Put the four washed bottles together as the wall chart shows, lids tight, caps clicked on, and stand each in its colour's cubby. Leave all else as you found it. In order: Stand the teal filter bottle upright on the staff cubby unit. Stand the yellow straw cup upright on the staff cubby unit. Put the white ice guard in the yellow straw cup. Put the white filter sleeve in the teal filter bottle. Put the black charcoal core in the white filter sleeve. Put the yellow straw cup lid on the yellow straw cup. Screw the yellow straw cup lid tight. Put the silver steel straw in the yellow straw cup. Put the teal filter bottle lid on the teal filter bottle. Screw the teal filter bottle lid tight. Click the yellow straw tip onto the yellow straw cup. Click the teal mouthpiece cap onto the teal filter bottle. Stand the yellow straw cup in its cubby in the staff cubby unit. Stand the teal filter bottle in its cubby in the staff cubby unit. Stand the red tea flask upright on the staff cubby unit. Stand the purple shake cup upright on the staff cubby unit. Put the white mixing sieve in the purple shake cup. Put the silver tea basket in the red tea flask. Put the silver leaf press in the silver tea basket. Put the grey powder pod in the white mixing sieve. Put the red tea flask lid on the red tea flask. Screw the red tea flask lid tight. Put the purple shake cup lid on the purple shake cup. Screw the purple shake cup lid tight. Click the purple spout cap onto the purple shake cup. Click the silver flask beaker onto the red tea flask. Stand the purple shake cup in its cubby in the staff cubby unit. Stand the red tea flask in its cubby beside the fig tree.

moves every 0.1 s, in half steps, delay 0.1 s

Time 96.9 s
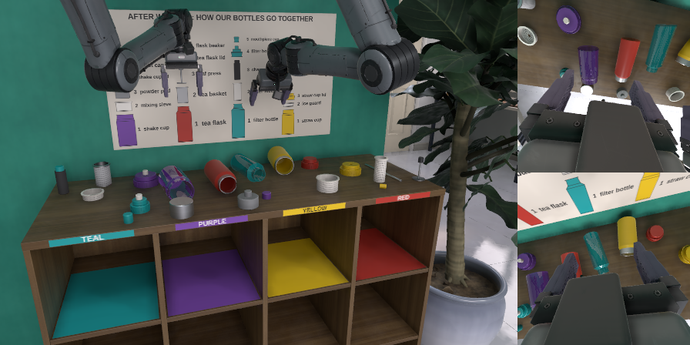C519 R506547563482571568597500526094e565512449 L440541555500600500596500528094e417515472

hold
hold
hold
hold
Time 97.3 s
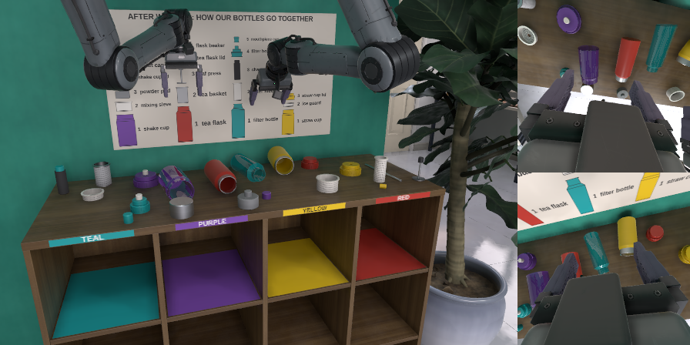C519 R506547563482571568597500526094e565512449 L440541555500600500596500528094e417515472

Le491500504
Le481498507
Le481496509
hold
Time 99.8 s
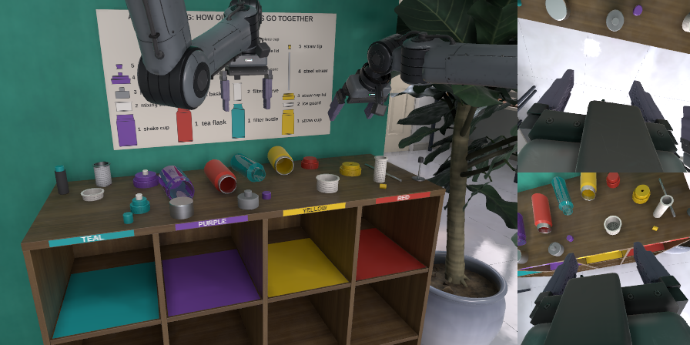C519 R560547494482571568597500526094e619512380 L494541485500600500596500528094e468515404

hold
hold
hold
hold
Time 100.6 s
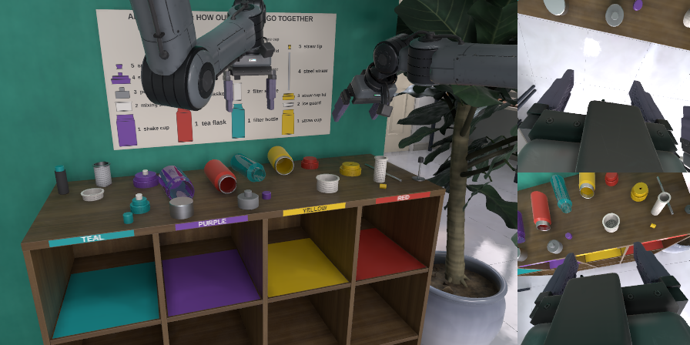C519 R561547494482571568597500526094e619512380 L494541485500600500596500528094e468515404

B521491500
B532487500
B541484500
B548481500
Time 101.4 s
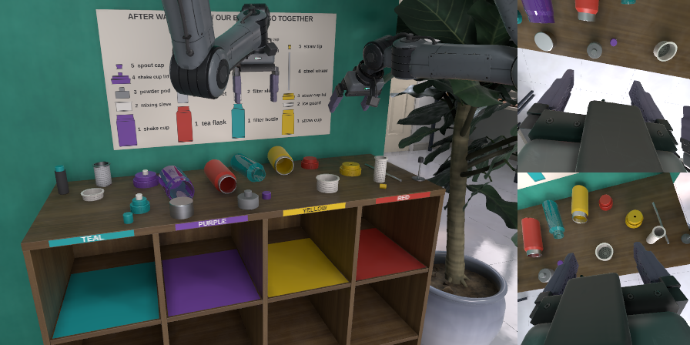C519 R564547535482571568597500526094e623512422 L498541527500600500596500528094e472515445

B557477500
B553479500
B548481500
B541484500
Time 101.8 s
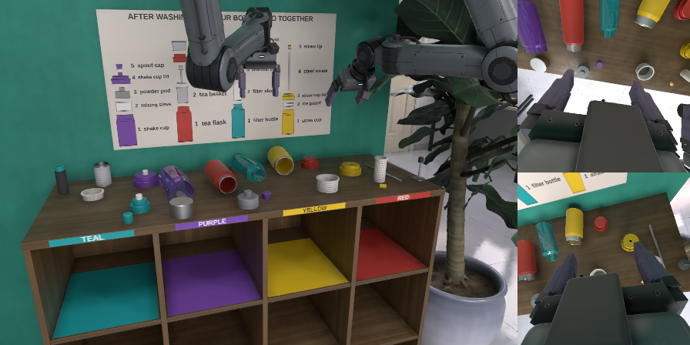C519 R567547561482571568597500526094e625512447 L500541553500600500596500528094e474515471

B531487500
B521491500
B511496500
hold
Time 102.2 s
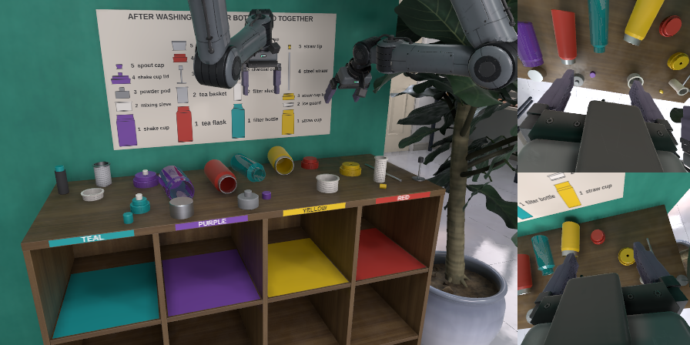C519 R568547573482571568597500526094e626512458 L502541564500600500596500528094e476515482

hold
hold
hold
hold
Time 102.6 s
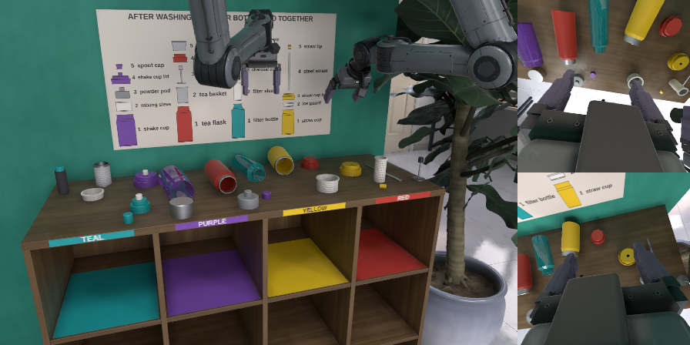C519 R568547572482571568597500526094e626512458 L501541563500600500596500528094e475515482

hold
L496538501504496501500
L489580503507490504487
L487600501507488504500
L487602503508490502500
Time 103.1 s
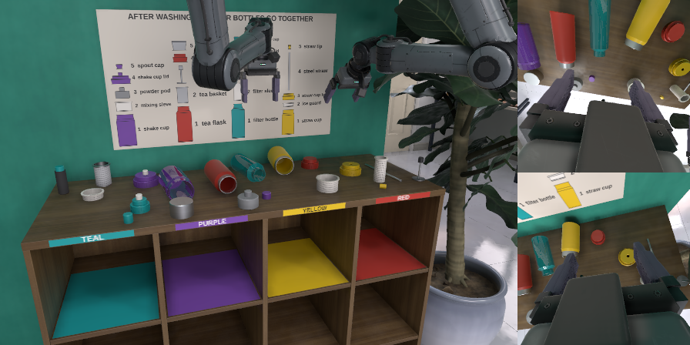C519 R568547572482571568597500526094e626512458 L500553564498600503594501533094e475517477

L487606503508490502500
L489608501508490502500
L491606502508490502500
L491602502508492502500
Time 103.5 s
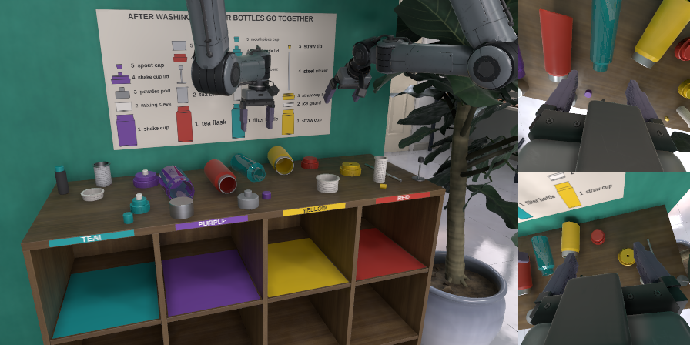C519 R568547572482571568597500526094e626512458 L497576564496600508592501540081e477518473

L489592503508492502500
L493576502506494502500
L498544501
hold
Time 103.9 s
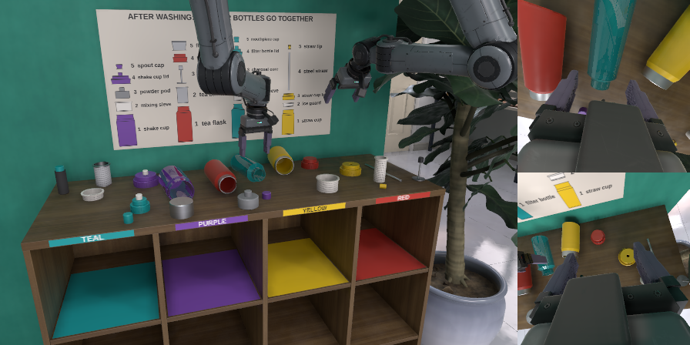C519 R568547572482571568597500526094e626512458 L496595565494599511589500545081e479518473

L498500499502500501500
hold
L499502502
L494508513
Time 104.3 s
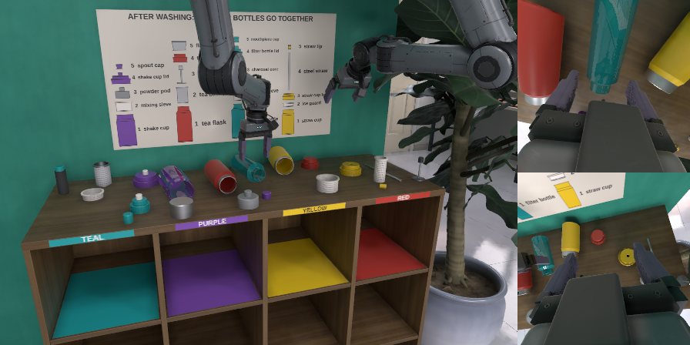C519 R568547572482571568597500526094e626512458 L495595565494599512589500545081e479518473

L490518522
L487530525
L488540522e496484536
L494546513502500501500e491486531
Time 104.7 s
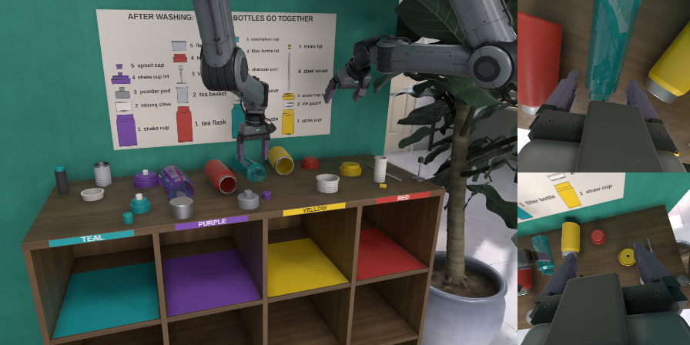C519 R568547572482571568597500526094e626512458 L493601569494599512589500545081e480515480

L497546503e494488528
L501536498e498490520
L500522500500500500460e503492513
L500510500500500500460
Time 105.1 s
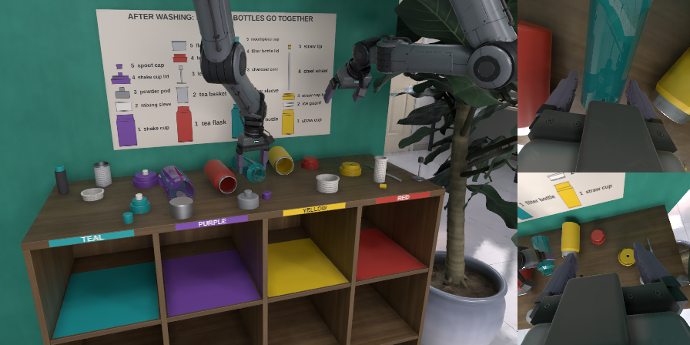C519 R568547572482571568597500526094e626512458 L492609570493599513589500545081e479512485

L502502499500500500460
L500500500
hold
L500500500500500500460
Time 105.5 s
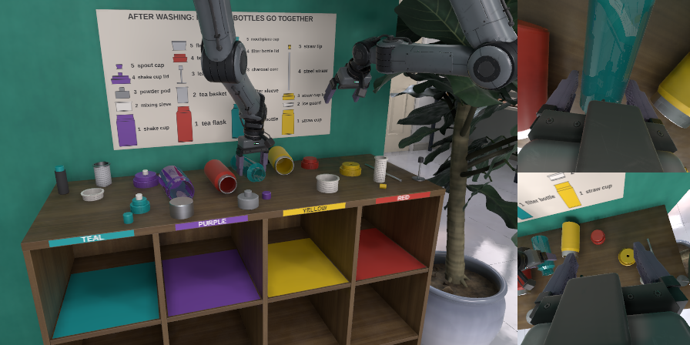C519 R568547572482571568597500526094e626512458 L492610570493599513589500545067e479512485

L500500500500500500490
L500500500500500500490
L500494500500500500490
L502468501501498498500
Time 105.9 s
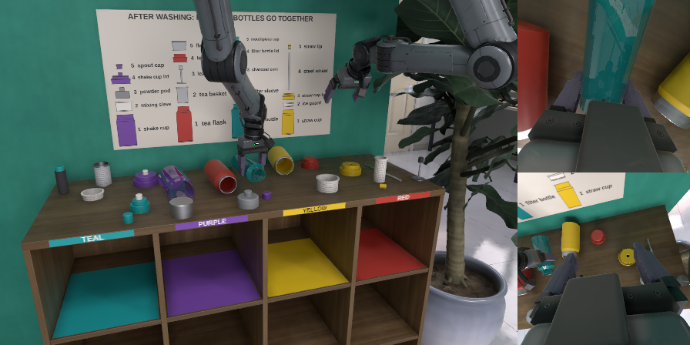C519 R568547572482571568597500526094e626512458 L493610570493599513589500545066e479513485

L504440501507492498500
L511430505522472496500
L519434505540452492500
L516440502550444485500
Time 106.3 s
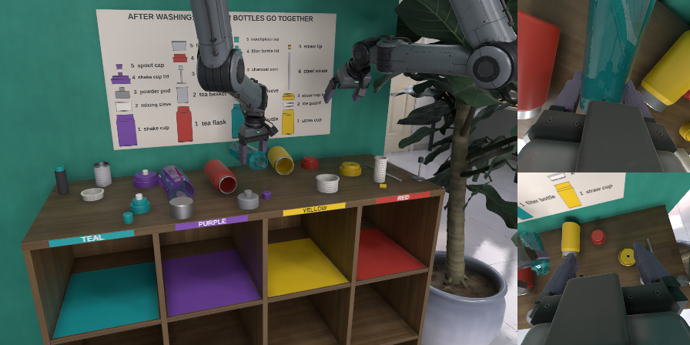C519 R568547572482571568597500526094e626512458 L495596571493596528578488561066e478519472

L505448497556446478500
L496456493557454474500e510520397
L496462486556462470500e513512396
L505466483553468465500e518504399
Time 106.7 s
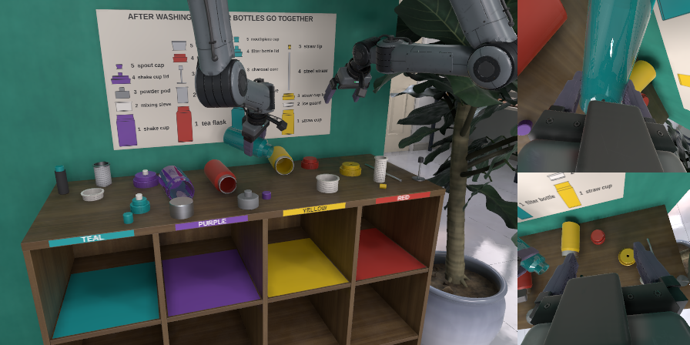C519 R568547572482571568597500526094e626512458 L495585569495578562547447571066e481523450

L517470478551472458500e521496410
L531474478547474449500e526492422
L542476476542474439500e532488438
L541482478534472429500e535488456
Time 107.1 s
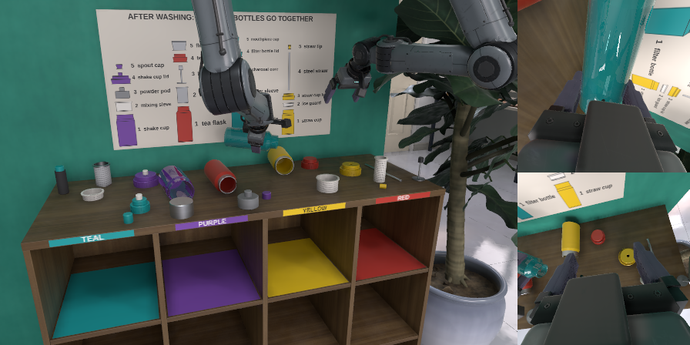C519 R568547572482571568597500526094e626512458 L502579564504552585506415552066e487522433

L534490481526472420500
L517500482520474414500
L502506484516476413500e504498493
L483512485510478411500e484504500
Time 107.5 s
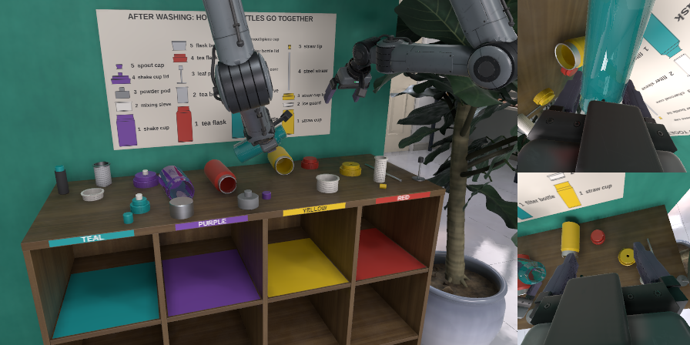C519 R568547572482571568597500526094e626512458 L506579560512531594442425532066e492520429

L467520485506482410500
L454524485504484410500
L446526485503484414500
L451522488500488432500
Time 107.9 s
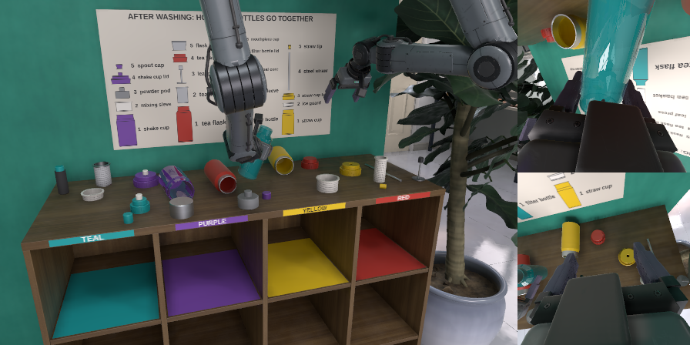C519 R568547572482571568597500526094e626512458 L497584557516517597404479519066e489521431

L465516492500494454500
L482508497500496477500
hold
hold
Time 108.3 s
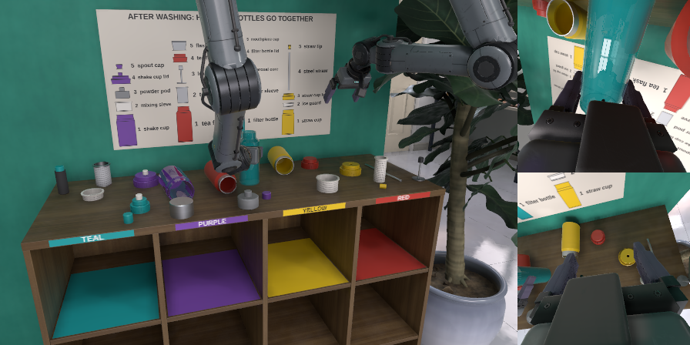C519 R568547572482571568597500526094e626512458 L492586556516514598401500516066e487522434

hold
L499506502
L499512502498500501500
L499514504
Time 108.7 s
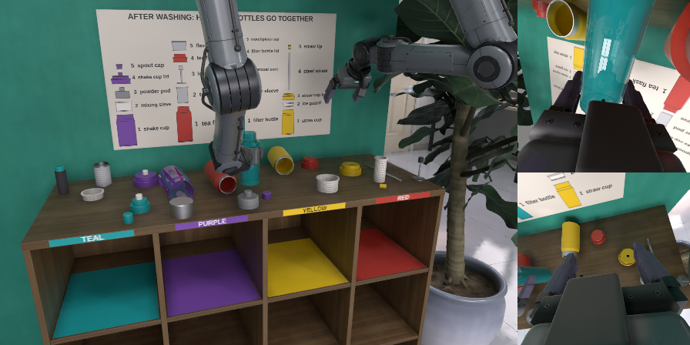C519 R568547572482571568597500526094e626512458 L492587556516514598401500516066e487522434

L499512502498500499528
hold
hold
hold
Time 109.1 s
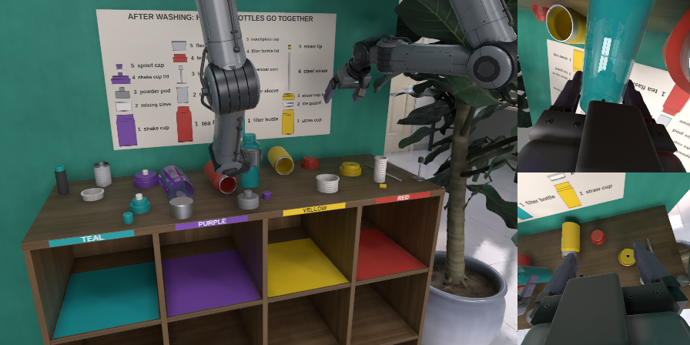C519 R568547572482571568597500526094e626512458 L492589556516515598401500516076e486522436

L500502500
hold
R496504501498500499500 L501500498
R471530507488502499500 L497496482
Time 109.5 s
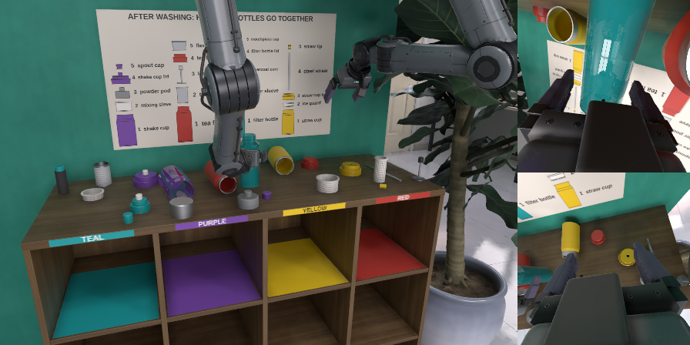C519 R567548572482571568597500526094e626513459 L492589556516515598401500516094e487522436

R444558515478504496495 L494494463499500502500
R428572519472504494500 L487492442498500508500
R424578520470504496500 L488488432497502520500
R422580520468506495500 L485486442492504552500
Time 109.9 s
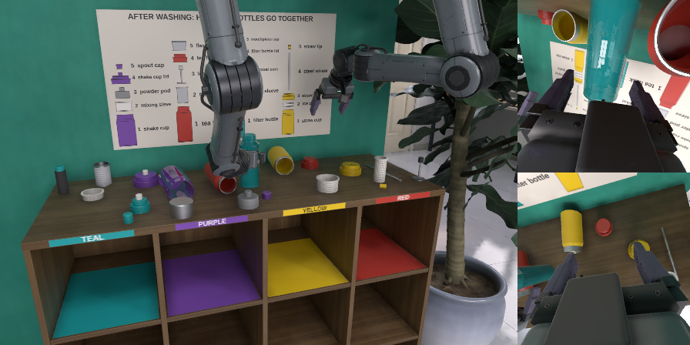C519 R553563576487584553597501523089e612520473 L490587544515518597402493516094e488519423

R420578519469506493500 L480482459486504579500
R421576522469506493500 L470476473481506590500
R424578518469504493500 L457472482479508592490
R425574516471504494500 L440466494475512591500
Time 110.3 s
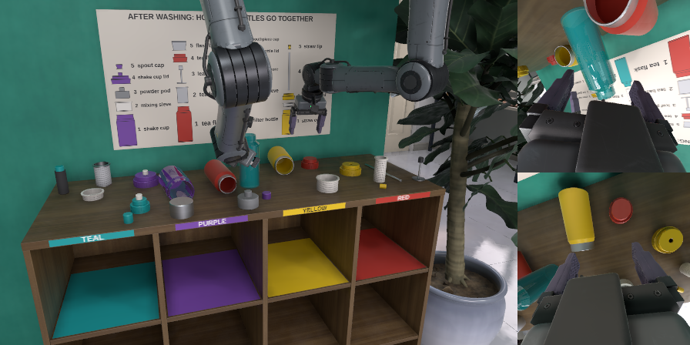C519 R536581580493595532598501518089e592523490 L483582537501537593427437526094e492514410

R431566516474506495500 L426462506470512585500
R442554515478504496500 L407464520465514580500
R457542511482502497500 L392470528463516573500
R478524506490502497500 L385478534462516560500e440528544
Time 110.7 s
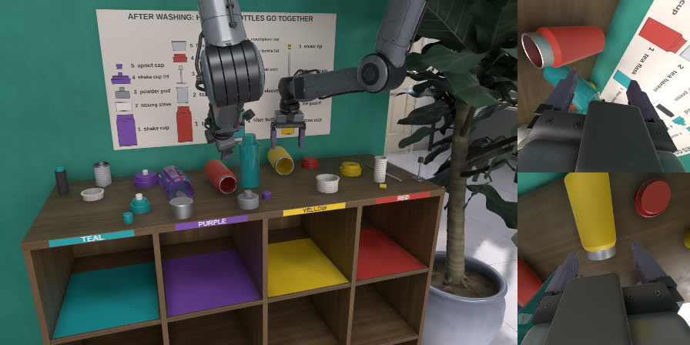C519 R523593584497599515599500515089e575519503 L463574541482555581479417551084e486516411

R494508500 L383490534464516548500
L384504530465516538500
L381514525462516531500
L381524519462518525500
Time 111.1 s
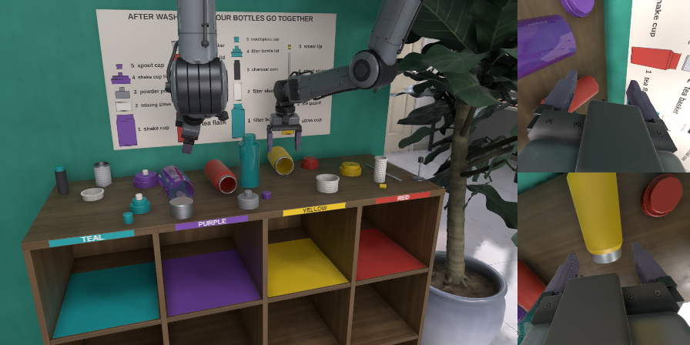C519 R522594583498599514599500514089e573518504 L437575547472569567511433574084e469521423

L383532509464520519500
L385540497463520515500
R500500500 L387546487461522512500
L389548480462524508500
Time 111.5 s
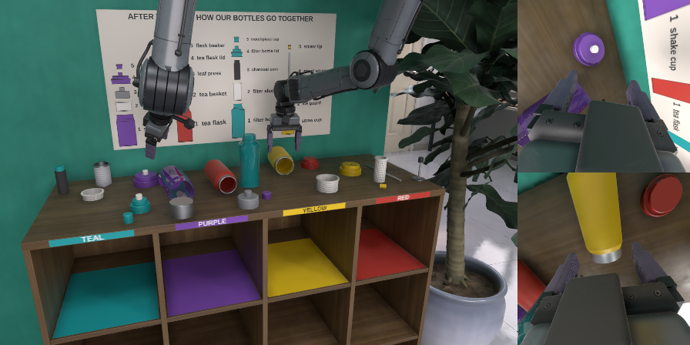C519 R522594584498599514599500514089e573518504 L411583547472582549531459586084e452521435

L392550470465524505500
L397552461466526503500e430480549
L400552456465526501500
L404548450467526499500
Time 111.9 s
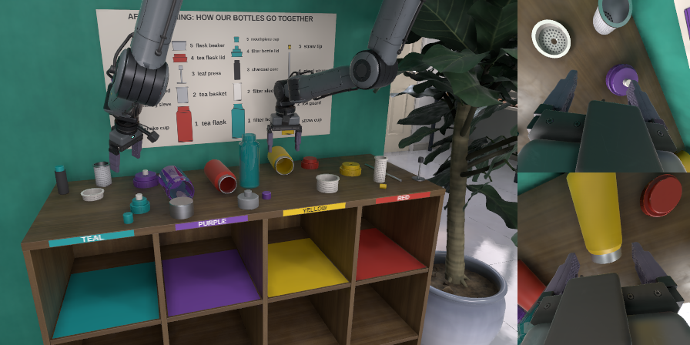C519 R522594584498599514599500514089e573518504 L387595539477593530549484586084e437517446

L413546449469526498500
L429540451474522497500
L444528462480516497500
L471516477488508497500
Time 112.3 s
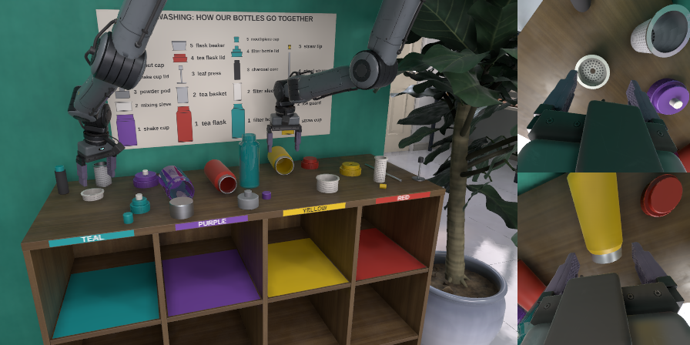C519 R522594584498599514599500514089e573518504 L371604529483597515563499578084e425509457

L491504493496502499500
L501502498
hold
hold
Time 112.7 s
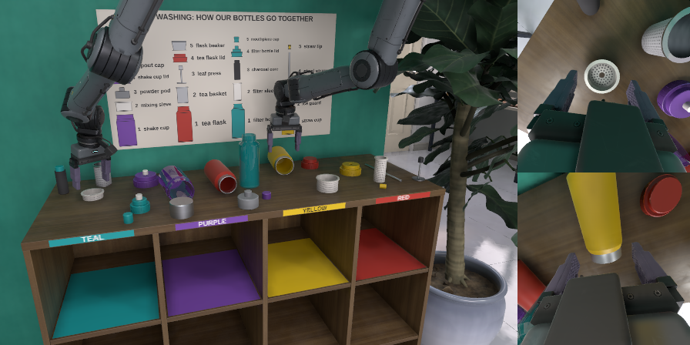C519 R522594584498599514599500514089e573518504 L370604528484598514564500577084e424508458

hold
R499508512
R497520526
R494530529
R495540524
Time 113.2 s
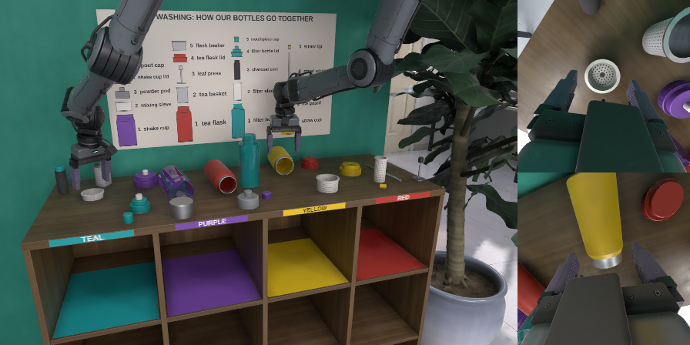C519 R521597587498599514599500514089e570516509 L370604528484598514564500577084e425508458

R499548512
R499546504
R500536500
R502522501499500502460
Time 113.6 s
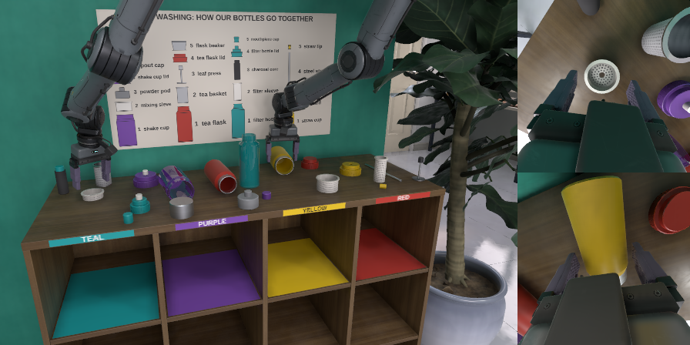C519 R521607590498599514599500515089e566512515 L370604528484598514564500577084e425508458

R502510501499500502460
R500502500500500500460
R498500499500500500460
R498500499500500500490
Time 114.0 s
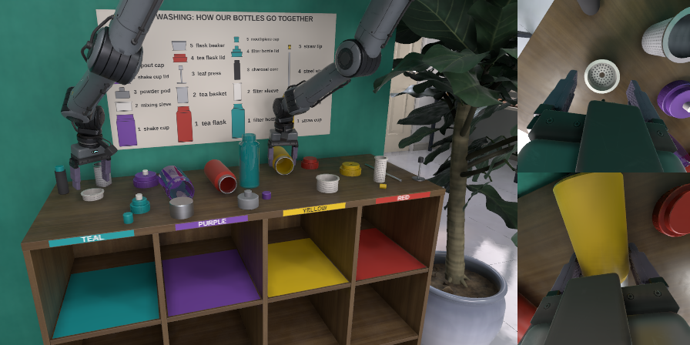C519 R521609590498599513599500514074e565512515 L370604528484598514564500577084e425508458

R500500500500500500490
R500494500500500500490
R500468500502502501500
R501440502508506502500
